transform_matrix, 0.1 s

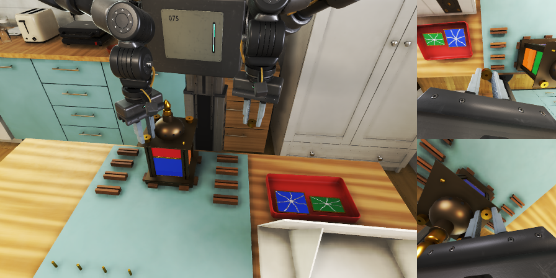R 515 -42 191, 0 0 -100, 84 -54 0, 24. L 457 240 243, 0 0 -100, -17 -98 0, 24. Base. Camera 1005 224 610, -77 -14 -63, -19 98 1
right matrix: 0.539 0.842 -0.001 0.515 0.842 -0.539 -0.001 -0.042 -0.001 0.000 -1.000 0.191; gripper: 0.024
left matrix: 0.985 -0.173 0.002 0.457 -0.173 -0.985 -0.002 0.240 0.002 0.002 -1.000 0.243; gripper: 0.024
base: 0.000 0.000 0.000

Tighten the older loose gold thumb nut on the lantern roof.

right matrix: 0.677 0.736 -0.001 0.516 0.736 -0.677 -0.001 -0.042 -0.001 0.000 -1.000 0.191; gripper: 0.015
left gripper: 0.000
